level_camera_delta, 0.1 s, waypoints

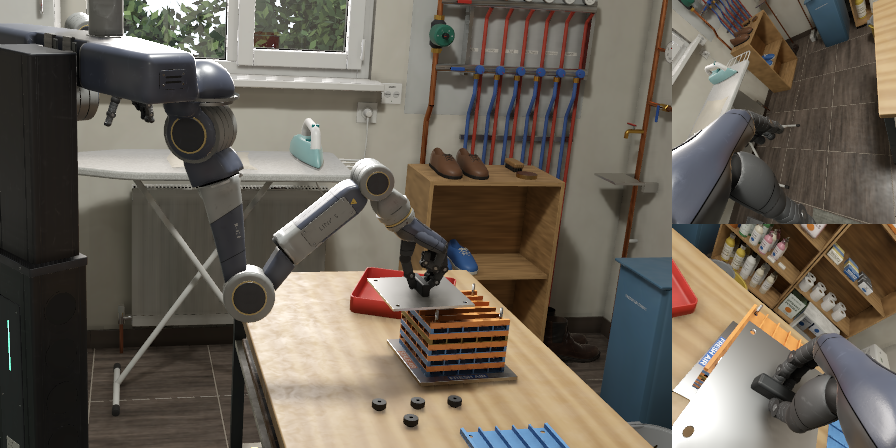R 198 568 1602, 2 100 0, 97 -2 26, 11, tips 15 31 124, 23 58 125, 6 58 126, -10 42 56, -22 42 51. L -466 382 2099, 0 100 0, -67 0 -74, 96, tips 15 12 123, 21 -106 124, 4 -106 125, -13 -107 122, -28 -104 102. Base. Camera 746, 2 28 96, 100 -6 0

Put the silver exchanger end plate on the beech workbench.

R415506466500500500489t501514495i499492497m499492496r501500500l500500500 L500500500500500500500 B500500500
